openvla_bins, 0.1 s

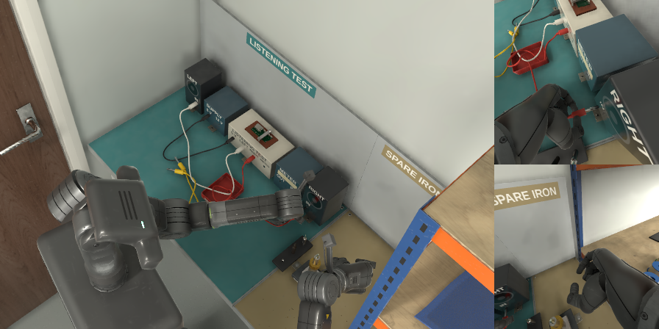R 257 241 1441, -1 -10 99, 100 7 1, 10, tips 18 29 107, 18 65 108, 6 43 74, -10 40 66, -22 39 60. L 140 159 1693, 48 52 70, 66 31 -68, 2, tips 17 -34 106, 18 -57 108, 6 -45 62, -10 -44 56, -22 -42 51. Base. Camera 2311, 5 -57 -82

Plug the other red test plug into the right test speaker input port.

128 128 128 128 128 128 28 128 128 128 128 128 128 128 128 128 128 128 128 128 128 128 129 127 128 128 128 128 0 128 128 128 128 128 128 128 128 128 128 128 128 128 128 128 128 128 128
